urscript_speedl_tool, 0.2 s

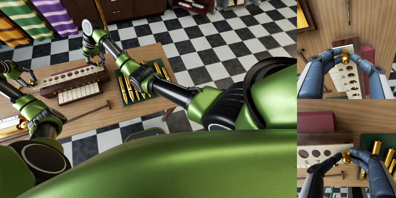R -322 603 486, 1 100 0, 92 -1 39, 16, tips 0 -18 144, 12 14 146, -12 15 146. L -696 604 351, 0 100 -1, -5 1 100, 17, tips 0 17 144, 12 -18 146, -12 -16 145. Base. Head -16 68. Camera 751, 0 93 37, 100 0 0

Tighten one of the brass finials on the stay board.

speedl(in_tool([0.002, 0.000, -0.002, -0.01, 0.00, 1.96]), a=5) # right
rq_move(253) # right
set_thumb([0.000, 0.000, 0.000]) # right
set_index([0.000, 0.000, 0.000]) # right
set_middle([0.000, 0.000, 0.000]) # right
speedl(in_tool([-0.004, 0.000, 0.000, 0.01, 0.00, 1.98]), a=5) # left
rq_move(251) # left
set_thumb([0.000, -0.012, -0.002]) # left
set_index([0.000, 0.008, 0.000]) # left
set_middle([0.000, 0.000, 0.000]) # left
set_base([0.000, 0.000, 0.00])
set_head([0.00, 0.00])
